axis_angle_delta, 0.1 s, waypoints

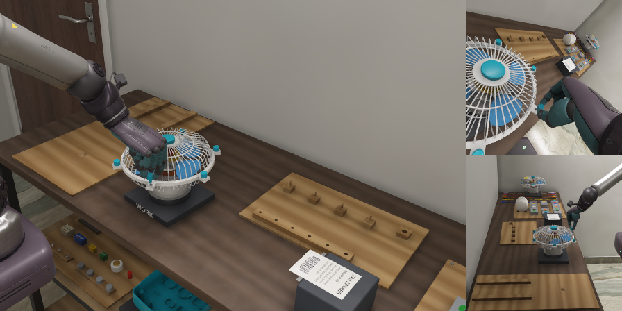R 386 -92 159, 0 0 -100, 46 -89 0, 1, tips 15 36 124, 16 60 125, 7 45 63, -10 43 55, -22 42 51. Base. Camera -213 -782 751, 68 52 -52, 63 -78 3

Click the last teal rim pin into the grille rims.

position: 0.0 0.0 -0.2; rotation: -0.23 -0.04 0.97 0.6; gripper: 0.0; thumb: 0.1 1.3 -0.4; index: 0.2 -1.3 -0.5; middle: 0.0 0.0 0.0; ring: 0.0 -0.1 0.0; little: 0.0 0.0 0.0
base: 0.0 0.0 0.0
